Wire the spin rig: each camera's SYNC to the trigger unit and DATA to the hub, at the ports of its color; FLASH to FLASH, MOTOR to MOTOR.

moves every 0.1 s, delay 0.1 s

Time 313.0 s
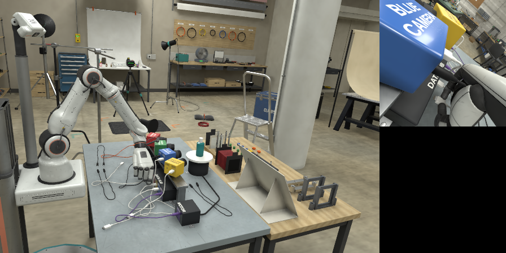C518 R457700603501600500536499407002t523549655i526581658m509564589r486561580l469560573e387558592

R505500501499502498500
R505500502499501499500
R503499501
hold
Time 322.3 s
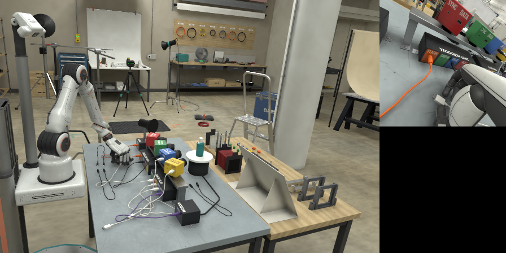C518 R409708665500600501598500480009t524545655i525589656m509561605r486557593l470555585e362559610

Ri500495501
Rt500502500
Rt500503500i500495500
Ri500495500
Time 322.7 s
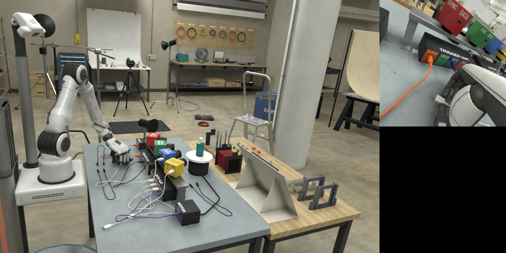C518 R409708665500600501598500480004t524548655i525585656m509561605r486557593l470555585e362559610

Rt500499500i500500501
Rt501501499i500499500m500500499r500500499l500500499
Rt501503498i501498499m500500496r500500496l501500496
Rm500500495
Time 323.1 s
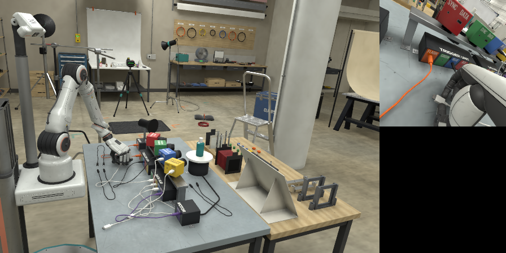C518 R408709665500600501598500480003t524548654i526584656m509562604r486557592l470555583e362559610

Ri500497499m500500495r500500496l501501496
Rm500500495r500500496l501501496
Rm500500496r500500496
Rm500500496r500501496l500501497
